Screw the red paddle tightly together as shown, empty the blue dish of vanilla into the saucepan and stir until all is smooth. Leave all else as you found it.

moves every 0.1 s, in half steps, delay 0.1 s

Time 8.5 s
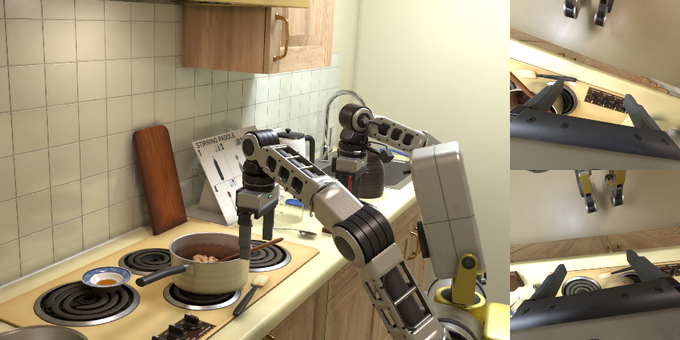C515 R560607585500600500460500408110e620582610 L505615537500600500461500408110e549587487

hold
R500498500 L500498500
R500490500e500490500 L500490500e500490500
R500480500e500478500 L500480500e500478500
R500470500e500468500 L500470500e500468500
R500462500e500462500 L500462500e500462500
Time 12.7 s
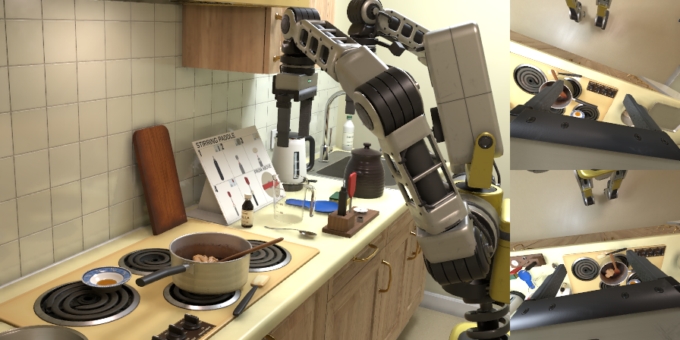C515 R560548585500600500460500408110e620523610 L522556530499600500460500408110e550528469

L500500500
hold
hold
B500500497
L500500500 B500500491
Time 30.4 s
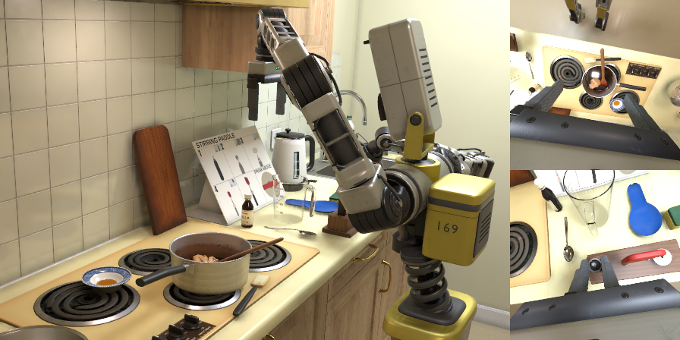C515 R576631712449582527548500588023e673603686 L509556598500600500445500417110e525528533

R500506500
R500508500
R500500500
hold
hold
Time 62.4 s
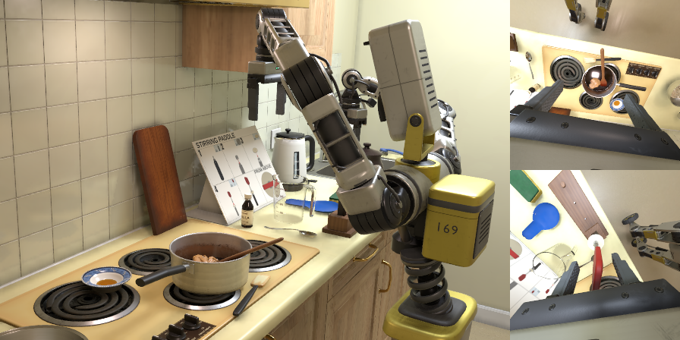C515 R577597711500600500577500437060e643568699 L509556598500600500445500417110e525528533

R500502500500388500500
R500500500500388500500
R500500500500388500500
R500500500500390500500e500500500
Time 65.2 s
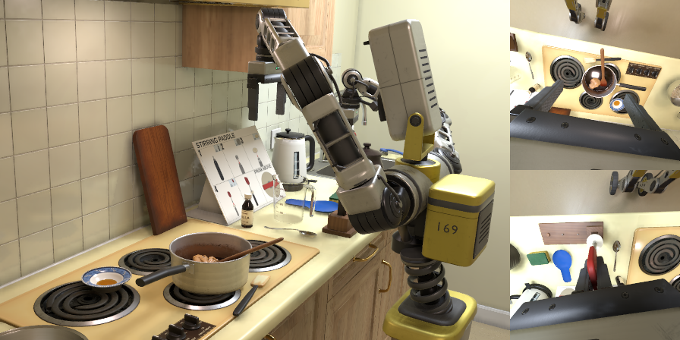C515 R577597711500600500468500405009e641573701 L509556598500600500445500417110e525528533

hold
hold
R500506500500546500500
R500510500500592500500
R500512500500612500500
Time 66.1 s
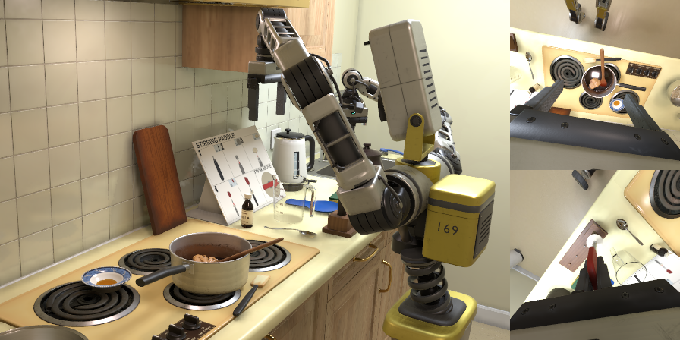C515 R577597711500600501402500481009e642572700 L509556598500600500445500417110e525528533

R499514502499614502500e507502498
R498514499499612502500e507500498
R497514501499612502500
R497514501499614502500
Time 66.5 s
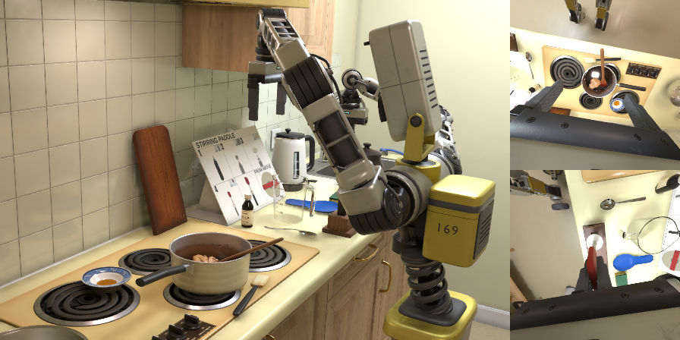C515 R577597711501600501420500560009e642571700 L509556598500600500445500417110e525528533

R497514501499614502500
R497514501499612504500
R497514503499612504500e510500497
R497514503499614504500e510498497
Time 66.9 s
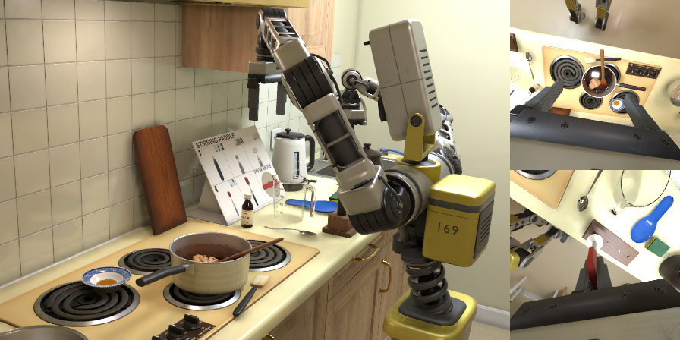C515 R577597711501600501490499599009e642571700 L509556598500600500445500417110e525528533

R497514503501614503500e507500498
R497514503501614503500e509504499
R498514506501614503500e510500497
R498514506501614503500
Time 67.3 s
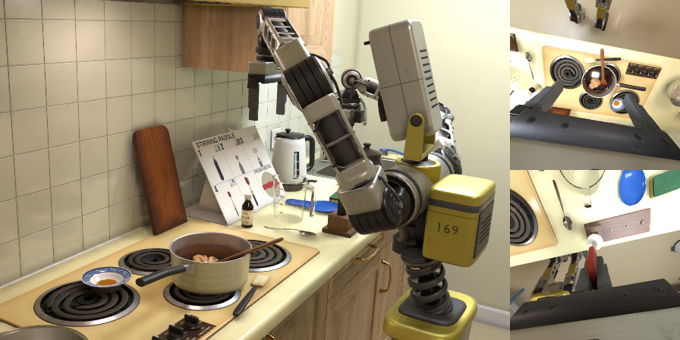C515 R577597710501600500567499574009e642569699 L509556598500600500445500417110e525528533

R498514506501612503500
R499514504502612501500
R499514504502614501500
R499514504502614501500
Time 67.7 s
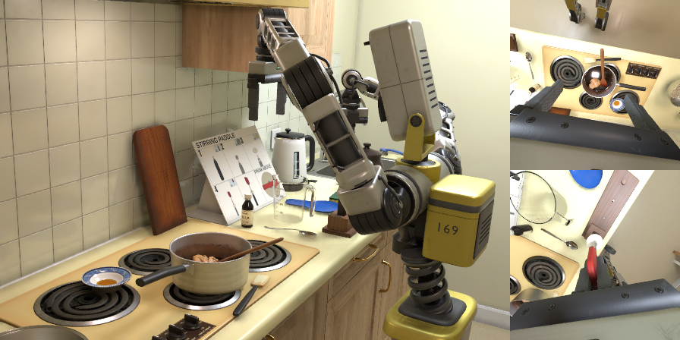C515 R577597710501600500600499501009e643569699 L509556598500600500445500417110e525528533

R499514504502614501500e508496497
R500512504502614501500
R500510504502612501500
R500506504500612500500
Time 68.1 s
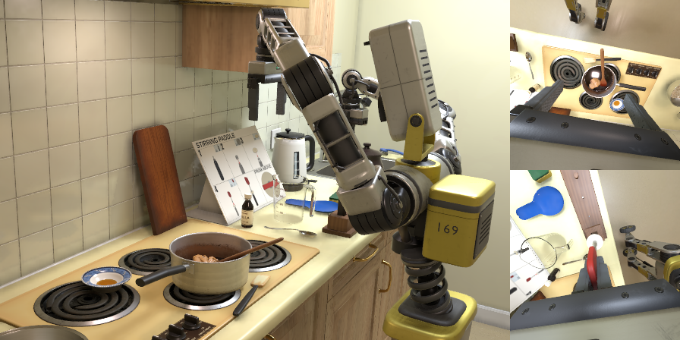C515 R577597710500600500568500427009e643568699 L509556598500600500445500417110e525528533

R499502504500606500540
R499500502500568500540
R500498500500526500531e501494498
hold
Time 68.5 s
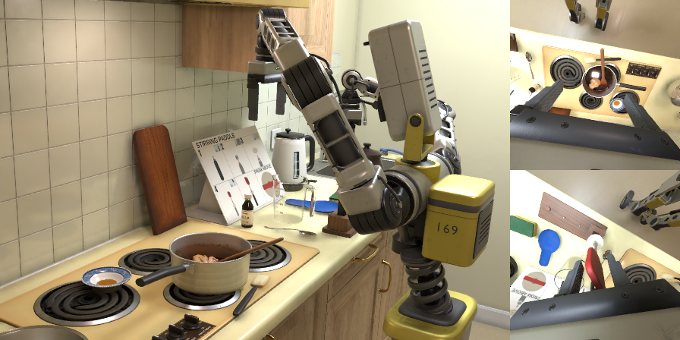C515 R577597711500600500514500401060e643567698 L509556598500600500445500417110e525528534

R500500500502492501500
R499502502502452501500
R500502500500412500500
R500500500498392499500e497502501
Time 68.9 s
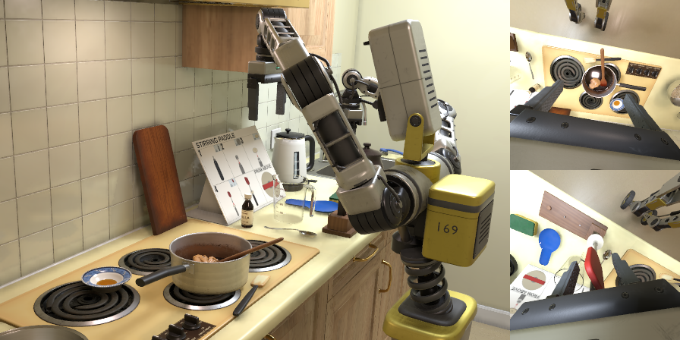C515 R577597711500600500536501407060e643568699 L509556598500600500445500417110e525528533

R500500500500390500500
R500500500500388500500
R500502500501388498500
R500500500500388500500e500500500
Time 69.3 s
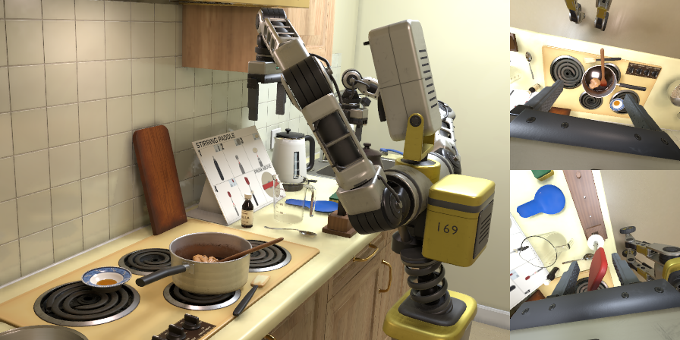C515 R577597711500600500593500463060e643569699 L509556598500600500445500417110e525528533

R500500500500388500500
R500500500500388500500
R500500500500390500500
R500500500500390500500
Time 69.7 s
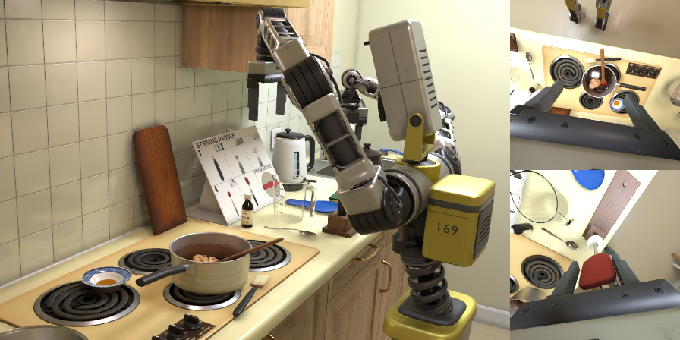C515 R577597711500600500590500544060e642570699 L509556598500600500445500417110e525528533

R500500500500388500500e502502501
R500502500500388500500
R500500500500388500500
R500500500500388500500
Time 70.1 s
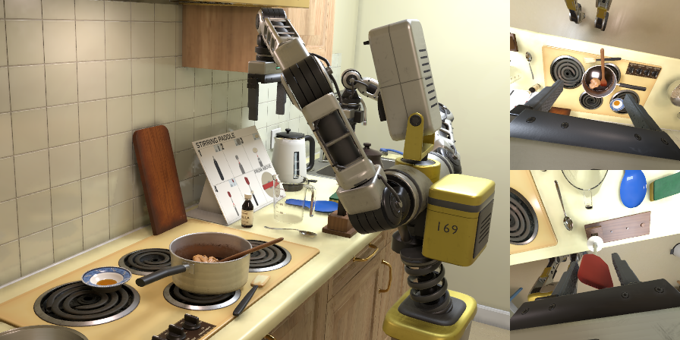C515 R577597711500600500528499596060e642571700 L509556598500600500445500417110e525528533

R500500500500388500500e500502500
R500500500500390500500
R500500500500390500500
R500500500498388499500
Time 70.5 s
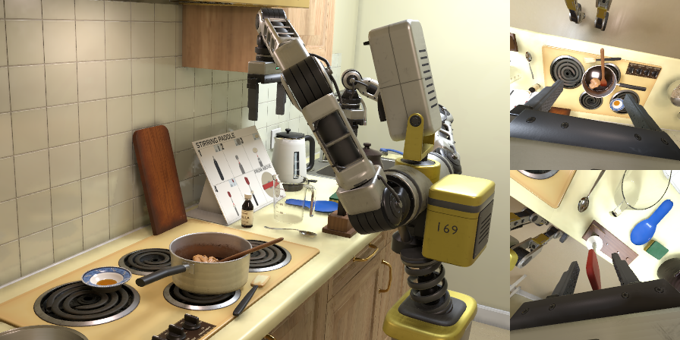C515 R577597711500600501449499586060e642572700 L509556598500600500445500417110e525528533

R500500500498388499500e500500500
R500500500500388500500
R500500500500388500500
R500500500500388500500
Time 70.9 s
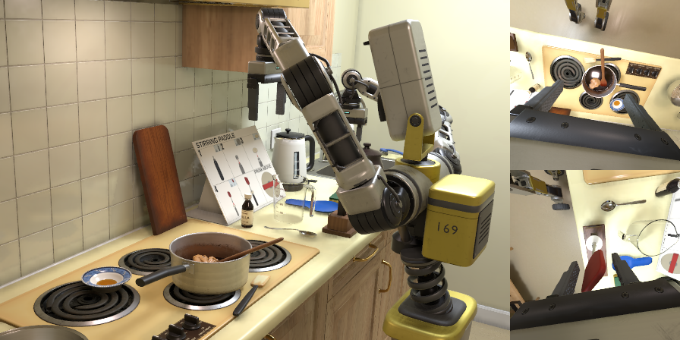C515 R577597711500600500402500519060e641572700 L509556598500600500445500417110e525528533

R500500500500388500500
R500500500500388500500e500500500
R500502500500390500500
R500500500500390500500
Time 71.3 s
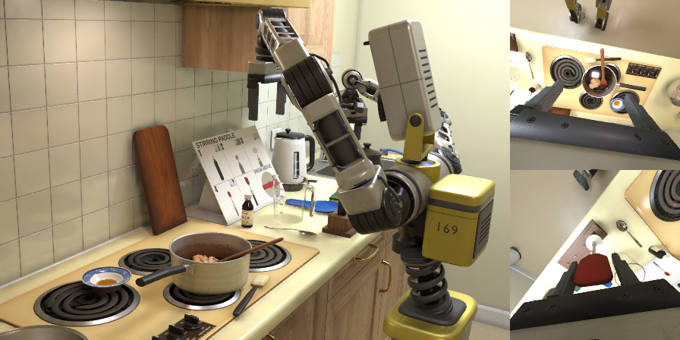C515 R577597711500600500419500441060e641573701 L509556598500600500445500417110e525528533

R500500500500396500460
R500500500500434500460
R500500500500476500461
hold
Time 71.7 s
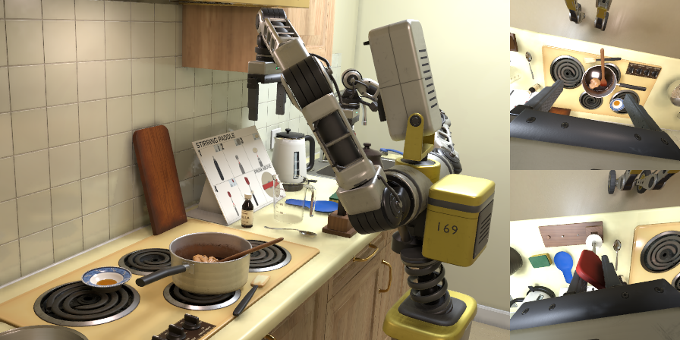C515 R577597711500600500467500406018e641574701 L509556598500600500445500417110e525528533

R500500500
hold
hold
hold
R500504500500546500500e505496498
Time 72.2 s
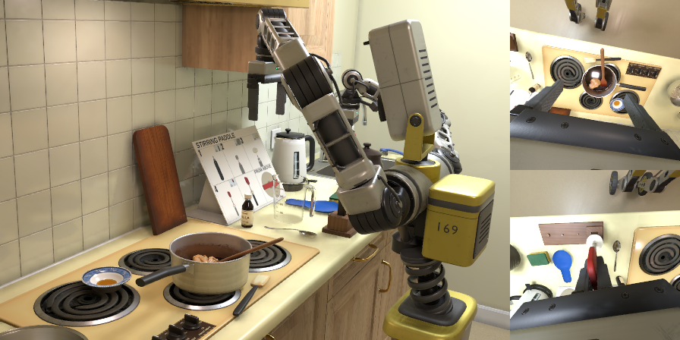C515 R577597711500600500467500406009e641574701 L509556598500600500445500417110e525528533

R500508500500592500500
R500512500500610500500
R499514502498612499500
R499514502498612499500e505498498
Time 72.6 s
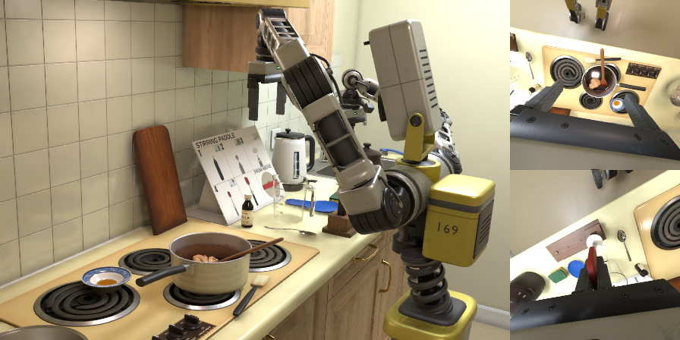C515 R577597711500600501418500443009e641574701 L509556598500600500445500417110e525528533

R499514502498612499500e508496497
R499514502497614501500e507500498
R499514502497614501500e504502500
R499514502499612502500e504502500
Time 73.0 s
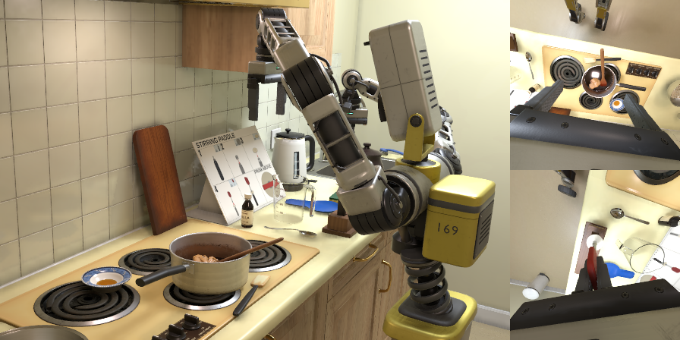C515 R577597711500600501403500523009e642572700 L509556598500600500445500417110e525528533

R500514500499612502500e504502500
R497514501499612502500e504502500
R497514501499614502500e504502500
R499514502499614502500e507502498
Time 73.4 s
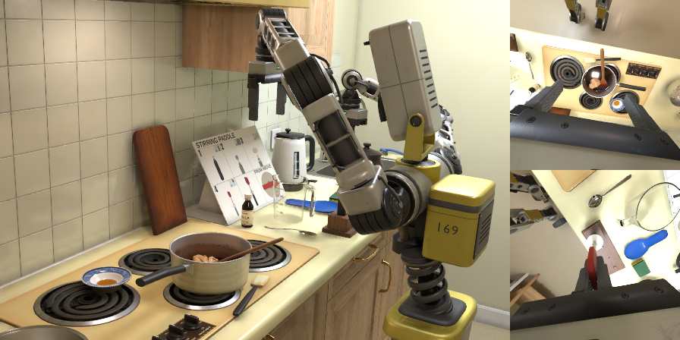C515 R577597711501600501450500587009e642571700 L509556598500600500445500417110e525528533

R499514502499612504500e509502499
R499514504499612502500e507500498
R497514503499614502500
R497514503501614503500
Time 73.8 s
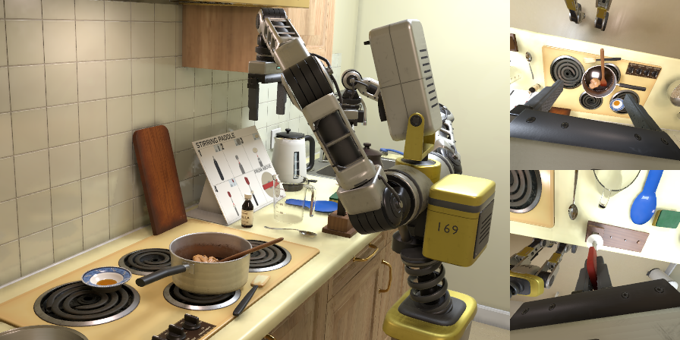C515 R577597711501600500531500595009e642570700 L509556598500600500445500417110e525528533

R497514503501612503500
R499514504501612503500
R499514504501614503500e507500498
R498514506502614501500e508496497
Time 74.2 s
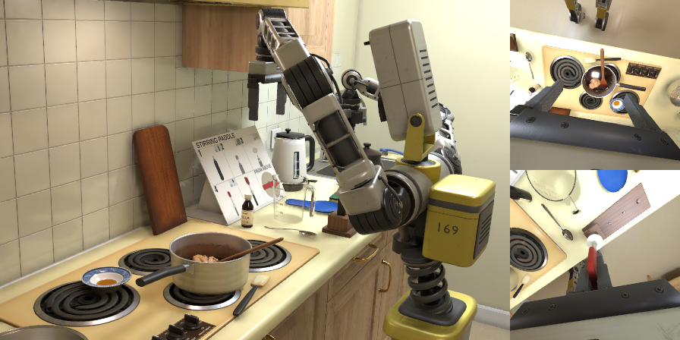C515 R577597710500600500591500542009e643570699 L509556598500600500445500417110e525528533

R498514506502612501500
R499514504502612501500
R499514504502614501500
R500512504502614501500
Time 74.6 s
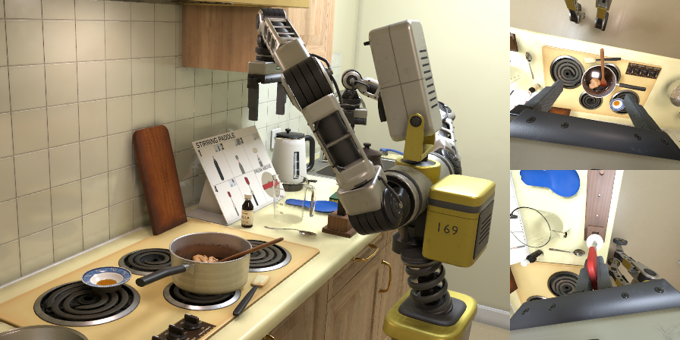C515 R577597710500600500592500462009e643569699 L509556598500600500445500417110e525528533

R500508504500614500500e505496498
R500504504500612500500e504488495
R499500502501604498540
R499500502501568498540
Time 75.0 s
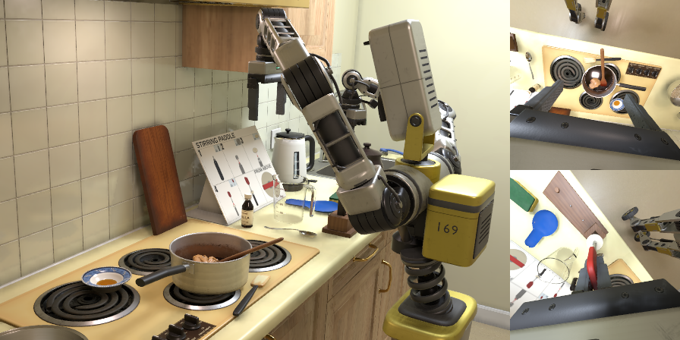C515 R577597711500600500534500406009e643567698 L509556598500600500445500417110e525528533

R500500500502526501540
R500500500502504501513
hold
hold
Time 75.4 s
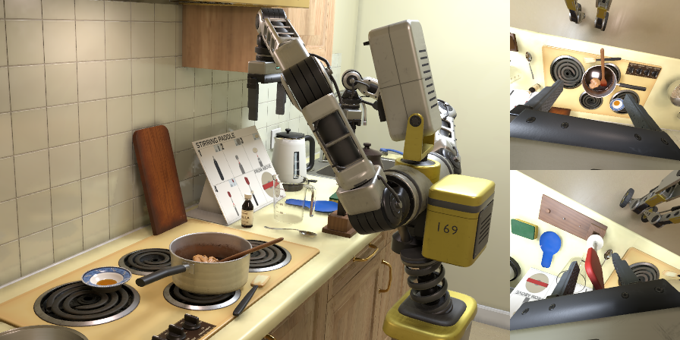C515 R577597711500600501514501401060e643567698 L509556598500600500445500417110e525528533

R500500500500492500500
R500500500500454500500
R500500500498412499500
R500502500498392499500
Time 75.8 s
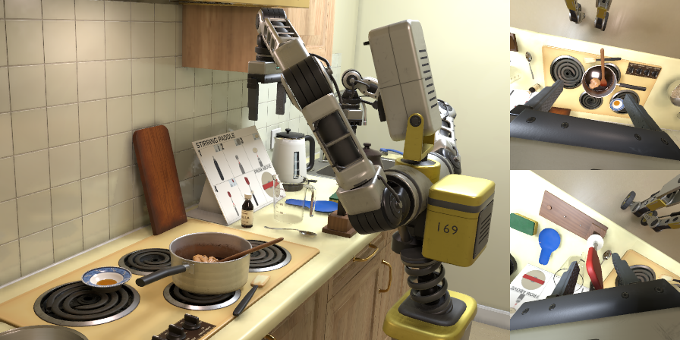C515 R577597711500600500537501407060e643568699 L509556598500600500445500417110e525528533

R500502500500388500500
R500500500500388500500e502502501
R500500500500388500500
R500500500500388500500
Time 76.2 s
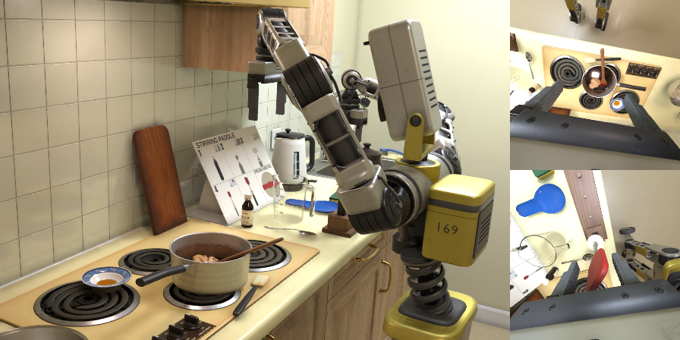C515 R577597711500600500593500464060e643569699 L509556598500600500445500417110e525528533

R502500501500390500500
R502500501500390500500e500502500
R500500500500388500500
R498500499500388500500
